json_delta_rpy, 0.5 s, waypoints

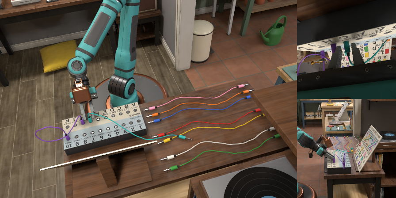R 485 -63 873, 76 26 -59, -32 95 0, 25. Camera 1148 280 1726, -67 -7 -74, -5 100 -6

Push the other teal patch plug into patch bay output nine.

{"arm": {"position": {"x": -56.5, "y": 3.1, "z": 59.5}, "rotation": {"roll": -2.3, "pitch": 7.4, "yaw": -10.3}}}
